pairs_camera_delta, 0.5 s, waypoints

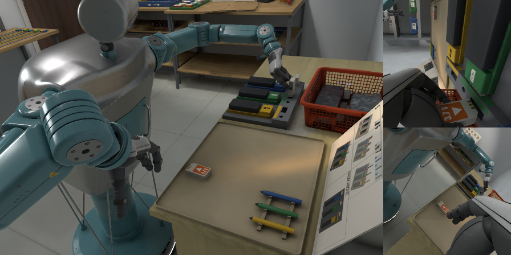R -98 107 530, 9 84 53, 33 -53 78, 96, tips 15 -12 123, 21 106 124, 4 106 125. L 370 -163 1092, 69 72 6, 46 -49 74, 20, tips 16 -23 124, 15 -70 125, 6 -45 63. Base. Camera 1317, -9 -84 -54

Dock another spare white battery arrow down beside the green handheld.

R: thumb thumb_x=+0 thumb_y=+0 thumb_z=+0 index index_x=+0 index_y=+0 index_z=+0 | L: position x=+1 y=+9 z=+6 rotation rx=+0.7 ry=+0.3 rz=+0.3 grip=-15 thumb thumb_x=+0 thumb_y=-15 thumb_z=-3 index index_x=+2 index_y=+14 index_z=-3 middle middle_x=+0 middle_y=+0 middle_z=+0 | base forward=+0 left=+0 turn_left=+0.0
